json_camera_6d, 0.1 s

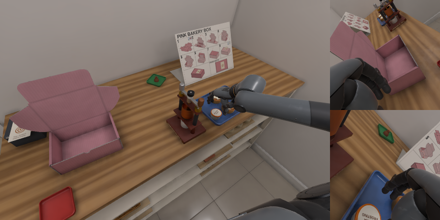R 256 -18 746, 10 62 78, -53 -63 57, 78, tips 17 -1 123, 28 94 125, 6 94 125, -13 40 67. L -548 102 438, -1 68 73, -79 44 -42, 32, tips 16 -22 123, 26 -71 124, 6 -70 125, -15 -71 121. Base. Head -17 47. Camera 1468, 0 -68 -73
{"right": {"position": [0.256, -0.018, 0.746], "rotation": [-0.843, 0.466, -0.268, -0.529, -0.628, 0.571], "gripper": 0.078, "thumb": [0.017, -0.001, 0.123], "index": [0.028, 0.094, 0.125], "middle": [0.006, 0.094, 0.125], "ring": [-0.013, 0.040, 0.067]}, "left": {"position": [-0.548, 0.102, 0.438], "rotation": [0.611, 0.585, -0.533, -0.792, 0.444, -0.420], "gripper": 0.032, "thumb": [0.016, -0.022, 0.123], "index": [0.026, -0.071, 0.124], "middle": [0.006, -0.070, 0.125], "ring": [-0.015, -0.071, 0.121]}, "base": [0.000, 0.000, 0.000], "head": [-0.290, 0.824]}

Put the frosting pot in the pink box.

{"right": {"position": [0.257, -0.010, 0.753], "rotation": [-0.843, 0.466, -0.268, -0.529, -0.628, 0.570], "gripper": 0.071, "thumb": [0.017, 0.005, 0.123], "index": [0.028, 0.090, 0.125], "middle": [0.006, 0.089, 0.125], "ring": [-0.013, 0.040, 0.067]}, "left": {"position": [-0.548, 0.102, 0.438], "rotation": [0.611, 0.585, -0.533, -0.791, 0.444, -0.420], "gripper": 0.031, "thumb": [0.016, -0.022, 0.123], "index": [0.025, -0.070, 0.124], "middle": [0.006, -0.070, 0.124], "ring": [-0.015, -0.071, 0.121]}, "base": [0.000, 0.000, 0.000], "head": [-0.289, 0.824]}
